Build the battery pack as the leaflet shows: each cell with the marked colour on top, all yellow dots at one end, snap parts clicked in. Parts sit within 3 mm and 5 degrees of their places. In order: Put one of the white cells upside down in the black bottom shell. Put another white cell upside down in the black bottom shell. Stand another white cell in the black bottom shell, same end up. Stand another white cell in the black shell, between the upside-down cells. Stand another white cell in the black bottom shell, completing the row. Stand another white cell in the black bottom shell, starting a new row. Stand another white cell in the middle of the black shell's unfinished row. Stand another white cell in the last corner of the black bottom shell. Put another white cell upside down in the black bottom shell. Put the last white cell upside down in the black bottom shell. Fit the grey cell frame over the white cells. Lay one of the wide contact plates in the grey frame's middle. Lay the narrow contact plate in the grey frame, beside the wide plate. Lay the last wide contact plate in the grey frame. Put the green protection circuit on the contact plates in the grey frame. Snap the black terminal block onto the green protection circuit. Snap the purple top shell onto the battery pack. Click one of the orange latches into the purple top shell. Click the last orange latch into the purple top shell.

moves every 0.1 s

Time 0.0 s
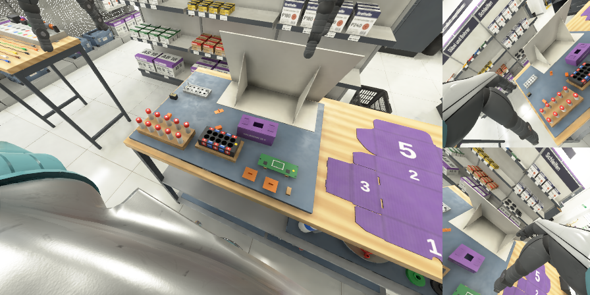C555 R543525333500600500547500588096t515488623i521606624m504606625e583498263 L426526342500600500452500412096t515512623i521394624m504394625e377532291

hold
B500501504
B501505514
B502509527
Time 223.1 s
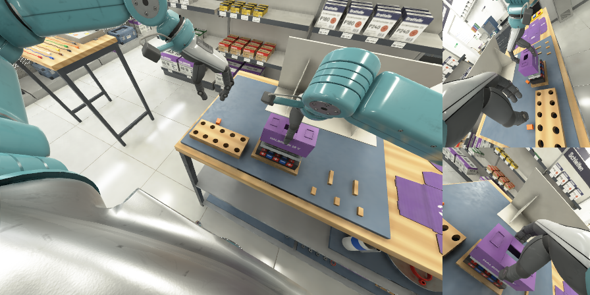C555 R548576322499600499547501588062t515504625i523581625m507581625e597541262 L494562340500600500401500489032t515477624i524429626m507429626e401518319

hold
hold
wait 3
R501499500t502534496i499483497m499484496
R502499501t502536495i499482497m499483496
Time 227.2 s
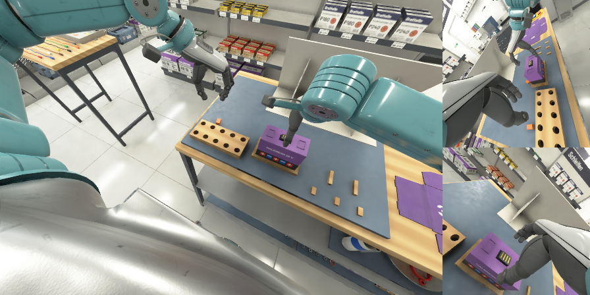C555 R548577322499600499548501588083t515497624i524595625m507595625e598542262 L494562340500600500401500489032t515477624i524429626m507429626e401518320

R500500500
hold
Ri500501500m500499500
Rt500498500i498503500m499486498
Rt500494500i495507500m498461481
Rt500491499i493508499m499454463
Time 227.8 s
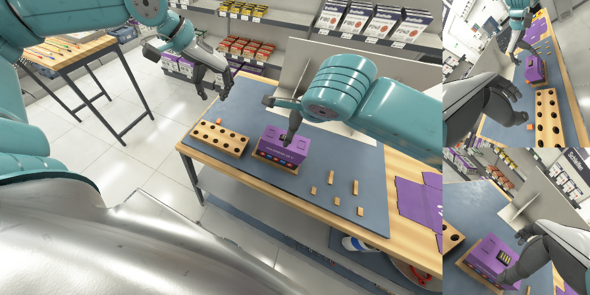C555 R548577322499600499548501588078t515495625i522600625m505577621e598542262 L494562340500600500401500489032t515477624i524429626m507429626e401518320

Rt500492498i494506498m501468457
Rt500496499m501486472
hold
Ri499503499m500498493
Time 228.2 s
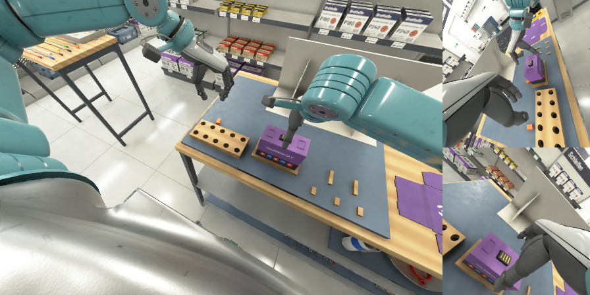C555 R548577322499600499548501588070t515488623i516602625m506544580e598542262 L494562340500600500401500489032t515477624i524429626m507429626e401518320

hold
R502500501500499500500t500505501i499495500
R505498503500497501500t500511501i500488501
R508496505501494502500t500512501i500488501
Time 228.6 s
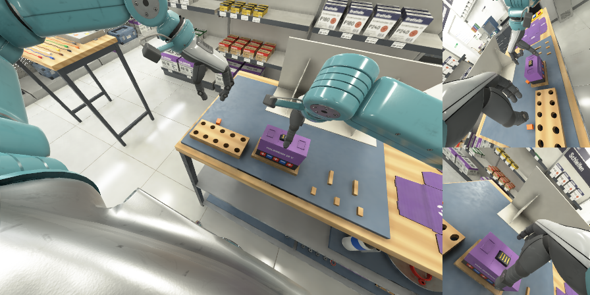C555 R549577323499600499547501588066t515491624i515600625m506543575e599542261 L494562340500600500401500489032t515477624i524429626m507429626e401518320

R510496506501493502500t500513500i500489500
R512495507501492502500t500512500i500488500
R514494509501490502500t500512500i500489500
R515494509501489503500t500513500i500488500
